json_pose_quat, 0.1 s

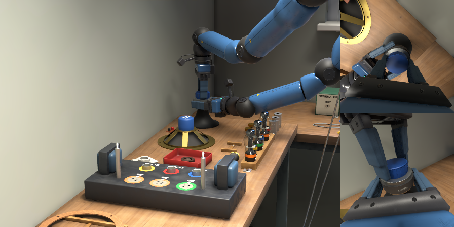R 683 88 88, 99 7 -9, 7 -100 0, 78. L 680 88 125, 0 0 -100, 82 -58 0, 55. Base. Camera -924 1567 643, 75 -61 -26, -64 -77 -2
{"right": {"position": [0.683, 0.088, 0.088], "rotation": [0.022, -0.736, -0.025, -0.676], "gripper": 0.078}, "left": {"position": [0.680, 0.088, 0.125], "rotation": [0.001, 0.888, 0.460, 0.001], "gripper": 0.055}, "base": [0.000, 0.000, 0.000]}

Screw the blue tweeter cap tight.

{"right": {"gripper": 0.068}, "left": {"position": [0.679, 0.087, 0.125], "rotation": [-0.001, 0.971, 0.240, 0.000], "gripper": 0.046}}
